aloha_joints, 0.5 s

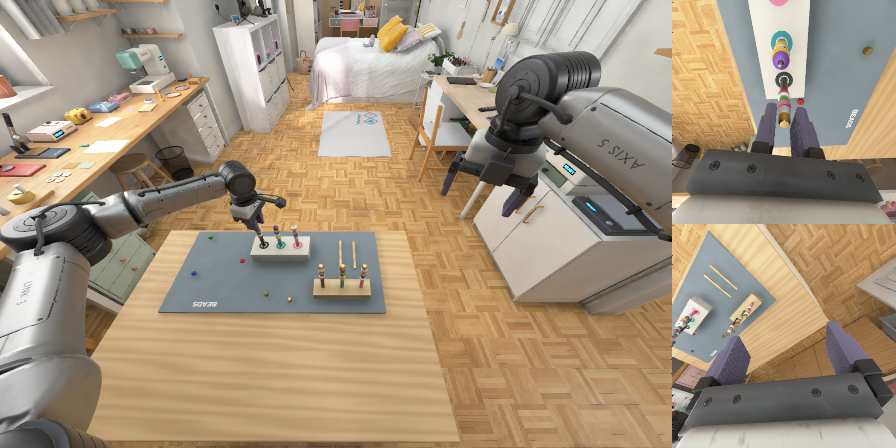R joints 112 5 -97 54 -69 98 -131, 624 -13 431, 0 0 -100, 0 -100 0, 94. L joints 77 73 -84 92 86 -84 127, 492 508 172, 0 0 -100, -95 -30 0, 21. Torso joints 374. Base. Camera 226 42 701, 56 35 -75, 53 -85 0
[1.348, 1.273, -1.475, 1.603, 1.504, -1.459, 2.210, 0.22, 1.947, 0.086, -1.700, 0.938, -1.212, 1.715, -2.287, 1.00, 0.374, 0.000, 0.000, 0.000]

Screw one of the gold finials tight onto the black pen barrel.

[1.313, 1.272, -1.432, 1.602, 1.497, -1.467, 2.914, 0.22, 1.946, 0.086, -1.700, 0.939, -1.213, 1.715, -2.287, 1.00, 0.374, 0.000, 0.000, 0.000]
